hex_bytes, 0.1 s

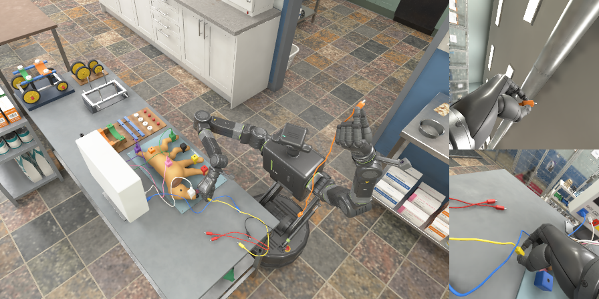R -21 1403 846, 6 99 -9, -67 -3 -74, 2, tips 15 34 124, 16 57 125, 7 45 63, -10 43 56, -22 42 50. L 361 516 577, -20 -85 49, 70 23 68, 1, tips 14 -35 124, 17 -56 126, 7 -45 63, -10 -43 56, -22 -41 51. Base. Camera 1446, 3 76 65, 100 -5 0

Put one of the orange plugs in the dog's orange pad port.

800800800800800800FFF800800800800800800800800800800800800800800800800800800800800800FFF800800800800800800800800800800800800800800800800800800
